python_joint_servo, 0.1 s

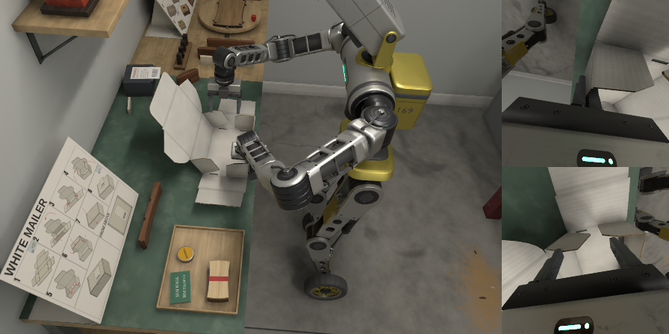R joints 56 21 -51 88 59 -106 141, 481 -98 102, 0 9 -100, -100 0 0, 87. L joints 87 46 -113 113 92 -42 150, 379 87 49, 0 -46 -89, 100 -2 1, 3. Torso joints 474. Base. Camera 352 977 1082, 1 -64 -77, -100 -6 4
right.servo_j([0.982, 0.365, -0.895, 1.532, 1.030, -1.858, 2.458])
right.gripper.move(0.087)
left.servo_j([1.513, 0.807, -1.973, 1.964, 1.601, -0.740, 2.610])
left.gripper.move(0.003)
torso.move(0.474)
base.move(0.000, 0.000, 0.000)

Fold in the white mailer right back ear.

right.servo_j([0.997, 0.387, -0.942, 1.530, 1.098, -1.847, 2.483])
right.gripper.move(0.086)
left.servo_j([1.508, 0.800, -1.978, 1.953, 1.598, -0.739, 2.628])
left.gripper.move(0.000)
torso.move(0.472)
